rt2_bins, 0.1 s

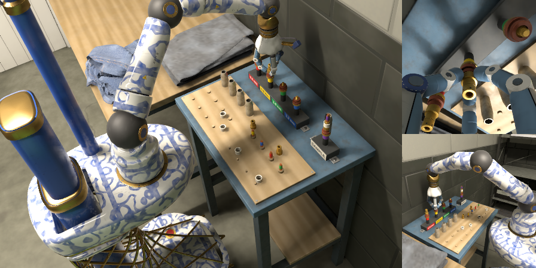R 596 132 103, 0 0 -100, -97 -24 0, 17, tips 0 -16 146, 15 7 147, -14 9 146. Base. Camera 1 -877 1101, 19 65 -74, 89 -43 -14

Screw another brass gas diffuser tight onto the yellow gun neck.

0 128 128 136 128 128 131 221 128 127 128 129 128 128 126 129 128 128 128 128
